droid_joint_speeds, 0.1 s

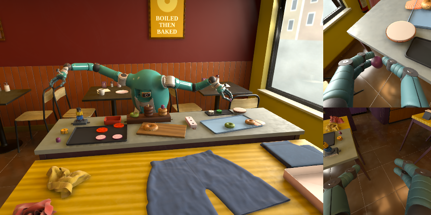R joints 100 122 -75 73 -41 47 -128, 540 -663 1079, 82 7 -56, 8 -100 0, 79, tips 0 -48 146, 12 47 147, -12 48 147. L joints -33 37 87 111 -129 75 -77, 59 811 945, 21 73 -65, 86 -46 -24, 19, tips 0 19 145, 12 -14 146, -12 -19 147. Torso joints 371. Base. Camera 2027 784 1514, -90 -29 -33, -30 95 0

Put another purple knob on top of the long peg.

[0.01, -0.01, -0.04, -0.04, 0.05, 0.01, -0.06, 0.37, 0.000, 0.000, 0.000, 0.000, 0.000, 0.000, 0.000, 0.000, 0.000, -0.01, -0.02, 0.02, 0.04, 0.01, 0.02, 0.01, 0.96, 0.000, -0.006, -0.011, 0.000, 0.000, 0.000, 0.000, 0.000, 0.000, 0.000, 0.105, -0.177, 0.25]
